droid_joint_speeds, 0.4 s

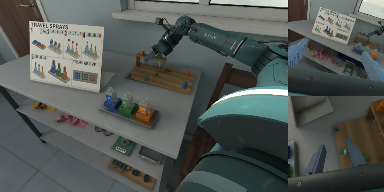R joints 75 81 -68 84 -76 56 -24, 547 -484 147, 65 27 -71, 38 -93 -1, 44. L joints 5 34 54 134 -73 83 -16, 342 312 284, 71 -70 -7, -70 -71 3, 110. Torso joints 253. Base. Head -41 40. Camera 93 -56 431, 58 -50 -64, -66 -75 0

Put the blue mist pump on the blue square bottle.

[0.09, -0.22, -0.06, -0.44, -0.50, -0.20, 0.57, 0.60, 0.00, 0.00, 0.00, 0.00, 0.00, 0.00, 0.00, 0.00, 0.000, 0.000, 0.000, 0.000, 0.00, 0.00]
